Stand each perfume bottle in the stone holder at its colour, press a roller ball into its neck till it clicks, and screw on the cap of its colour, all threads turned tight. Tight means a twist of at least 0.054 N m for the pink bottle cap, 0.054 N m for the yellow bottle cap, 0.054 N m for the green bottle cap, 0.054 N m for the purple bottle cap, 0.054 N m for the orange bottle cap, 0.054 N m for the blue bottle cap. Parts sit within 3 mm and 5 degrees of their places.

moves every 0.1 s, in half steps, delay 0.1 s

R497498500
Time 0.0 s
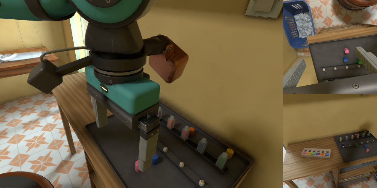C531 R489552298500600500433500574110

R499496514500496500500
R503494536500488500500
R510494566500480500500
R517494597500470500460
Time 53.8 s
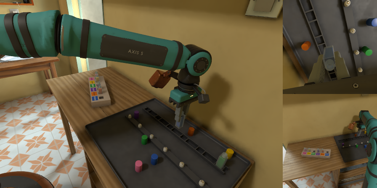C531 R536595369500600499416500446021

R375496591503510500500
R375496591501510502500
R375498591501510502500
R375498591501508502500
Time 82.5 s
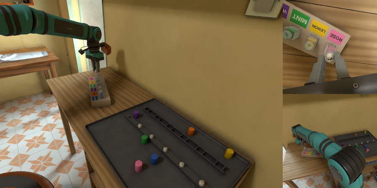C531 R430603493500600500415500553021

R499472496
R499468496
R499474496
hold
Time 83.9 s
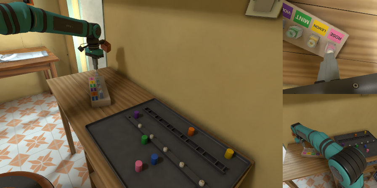C531 R429598493500600500415500553000

R500532497
R499540498
R500544500
R500544500
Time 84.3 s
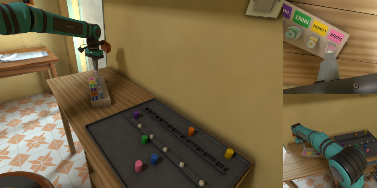C531 R429600493500600500415500553000

hold
hold
hold
R499522498
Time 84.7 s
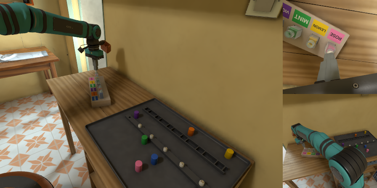C531 R430600493500600501415500553000

R499496498
R499458498
R502422490
R522416457
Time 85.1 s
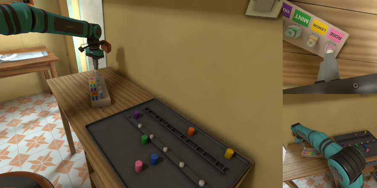C531 R430598493500600499415500553000

R544436421
R565472393
R574488381500500500531
R577494379
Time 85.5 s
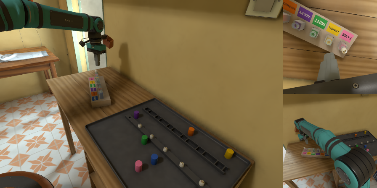C531 R437589482500600500415500553000

R575496377
R575496377
R575496377
R577498379
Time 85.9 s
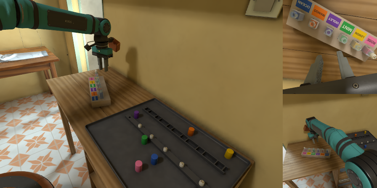C531 R449589463499600500415500553031

R577498379
R577498379
R575496377
R575498377
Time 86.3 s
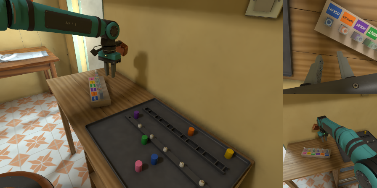C531 R462588444499600500415500553031

R577498379
R574500378
R574504378
R575508380
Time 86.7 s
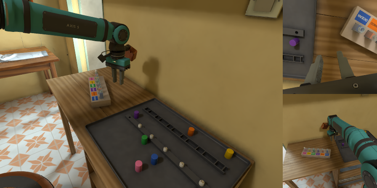C531 R474589424500600500415500553031

R575512380
R574520381
R572528382
R572540385
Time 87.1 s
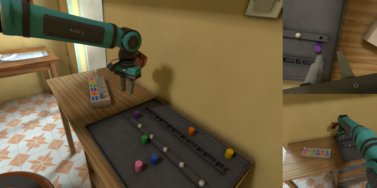C531 R487591405499600500415499553031

R568552391
R560570405
R546586424
R529588450
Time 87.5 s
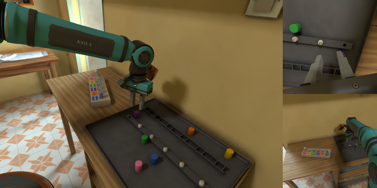C531 R498600388499600500415499553031

R516578472
R506552488
hold
hold
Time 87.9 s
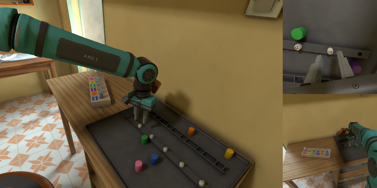C531 R501612384500600500415500553031

hold
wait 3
R497496503
hold
hold
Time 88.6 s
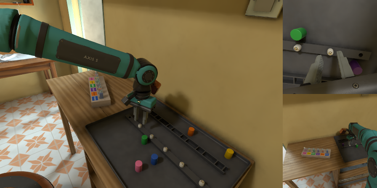C531 R501613384500600500415500553031

R496498501
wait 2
R497516500
R497534500
R498542501
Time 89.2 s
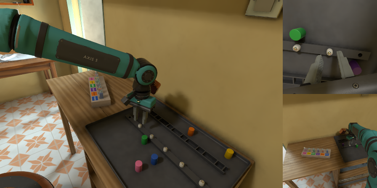C531 R501613384500600500415500553031

R498536501
hold
R497508500
hold
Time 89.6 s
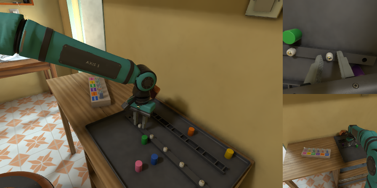C531 R501620384500600500415500553031

R497498500502500499479
hold
hold
R497498500500500500494
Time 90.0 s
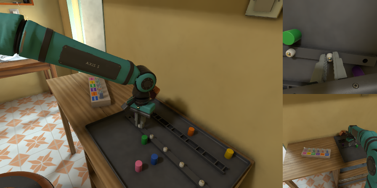C531 R501620384500600500415500553014

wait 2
R498476501500500500504
R497450503
R492418512
R480398526
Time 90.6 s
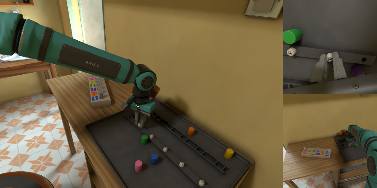C531 R501617384500600500415500553014

R462396551
R447406574
R433426593
R425442605
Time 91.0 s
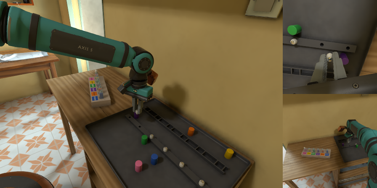C531 R496602390500600500415500553014

R421456613
R420468614
R420478617
R418484615
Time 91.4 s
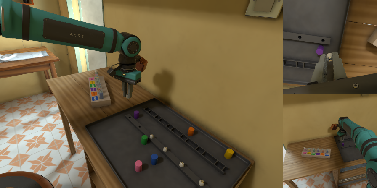C531 R484594408500600500415501553014

R417490616
R417494616
R418496618
R418498618
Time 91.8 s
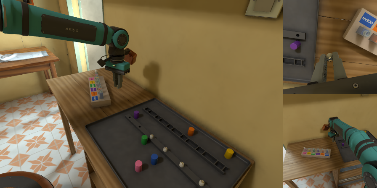C531 R471592426500600500415501553014

R418498618
R418498618
R417498616
R418498618
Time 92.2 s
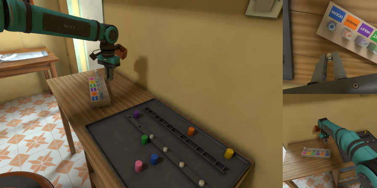C531 R458592445500600500415501553014

R418498618
R420498617
R421498613
R425500605
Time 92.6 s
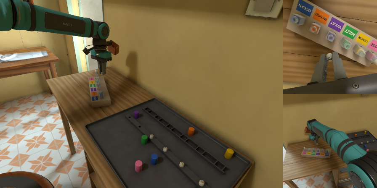C531 R445592464500600500415501553014

R440510585
R457522561
R475520533
hold
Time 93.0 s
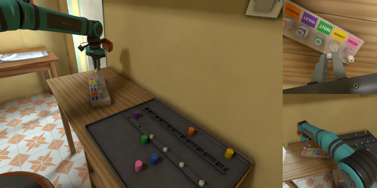C531 R434594479500600500415500553014

hold
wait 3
R500498497
R502498496
hold
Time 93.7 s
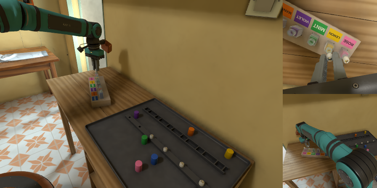C531 R433596481500600500415500553014

R502498496
hold
hold
R502510496
R502522496
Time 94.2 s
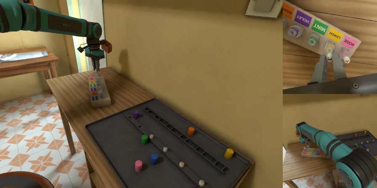C531 R433596481500600500415500553014

R502526496
R500522497
R499514498
R499512498
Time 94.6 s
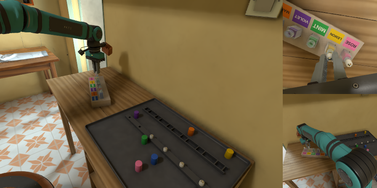C531 R433600481500600500415500553014

hold
hold
R500498497
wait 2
R500502497
R500504497500500500510
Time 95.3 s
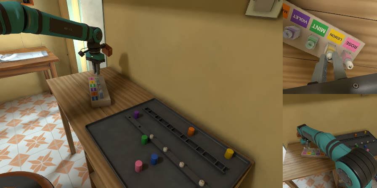C531 R433602481500600500415500553014

R500506497500500500507
hold
hold
hold
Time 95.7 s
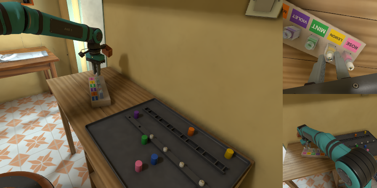C531 R433603481500600500415500553021

hold
R499484498
R499472498
R499468498
R500476497
